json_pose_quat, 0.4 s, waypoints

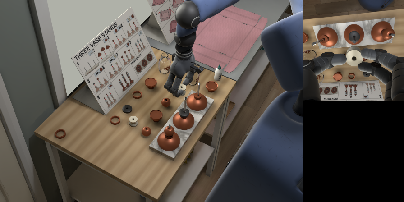R 597 -189 208, -1 0 -100, -14 99 0, 26, tips 0 -26 158, 15 24 160, -15 21 159. Base. Camera -178 660 1399, 50 -45 -74, -66 -75 1
{"arm": {"position": [0.597, -0.189, 0.208], "rotation": [0.003, 0.071, -0.997, 0.002], "gripper": 0.026, "thumb": [0.000, -0.026, 0.158], "index": [0.015, 0.024, 0.160], "middle": [-0.015, 0.021, 0.159]}, "base": [0.000, 0.000, 0.000]}

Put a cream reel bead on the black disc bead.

{"arm": {"position": [0.575, -0.193, 0.200], "gripper": 0.011, "thumb": [0.000, -0.020, 0.156], "index": [0.015, 0.018, 0.158], "middle": [-0.015, 0.017, 0.158]}}
